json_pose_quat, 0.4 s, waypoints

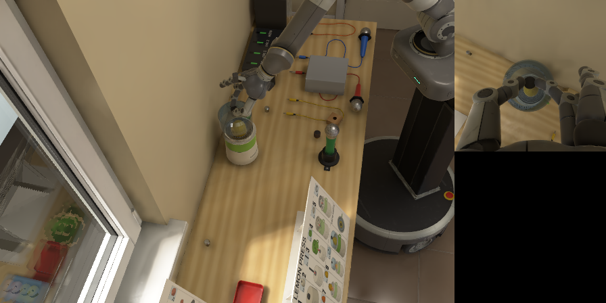R 726 -142 312, 60 -14 -79, -18 -98 4, 17, tips 0 -22 175, 30 101 174, 0 19 177, -30 108 170. Base. Camera 998 915 1595, -11 -56 -82, -93 34 -11
{"arm": {"position": [0.726, -0.142, 0.312], "rotation": [0.049, 0.942, -0.077, 0.323], "gripper": 0.017, "thumb": [0.000, -0.022, 0.175], "index": [0.030, 0.101, 0.174], "middle": [0.000, 0.019, 0.177], "ring": [-0.030, 0.108, 0.170]}, "base": [0.000, 0.000, 0.000]}

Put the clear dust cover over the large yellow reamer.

{"arm": {"position": [0.715, -0.155, 0.304], "rotation": [0.048, 0.943, -0.077, 0.321], "gripper": 0.003, "thumb": [0.000, 0.001, 0.165], "index": [0.030, 0.100, 0.174], "middle": [0.000, -0.016, 0.159]}}
